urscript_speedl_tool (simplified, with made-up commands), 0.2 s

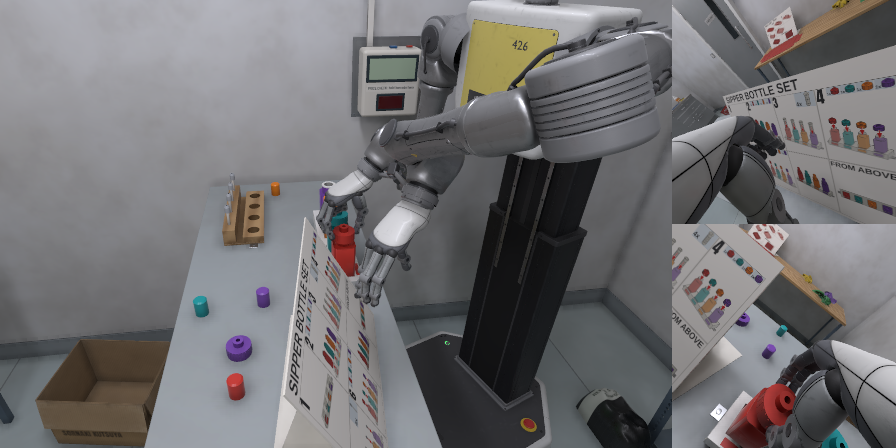R 21 543 881, 0 100 -1, -97 0 -22, 45, tips 13 19 134, 26 81 135, 7 80 135, -11 46 60. L 91 488 630, 0 100 0, 68 0 74, 104, tips 9 10 133, 25 -112 135, 6 -113 135, -11 -113 131. Base. Camera 696, 0 51 86, 100 -1 0

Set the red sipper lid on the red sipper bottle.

right: speedl(in_tool([0.002, -0.002, -0.004, -0.02, -0.01, 0.15]), a=5)
right: rq_move(142)
right: set_thumb([0.000, 0.000, 0.000])
right: set_index([0.000, 0.011, 0.000])
right: set_middle([0.000, 0.011, -0.001])
right: set_ring([0.000, 0.000, 0.000])
left: speedl(in_tool([-0.001, -0.002, 0.002, 0.00, 0.00, 0.00]), a=5)
left: rq_move(0)
left: set_thumb([0.000, 0.000, 0.000])
left: set_index([0.000, 0.000, 0.000])
left: set_middle([0.000, 0.000, 0.000])
left: set_ring([0.000, 0.000, 0.000])
set_base([0.000, 0.000, 0.00])
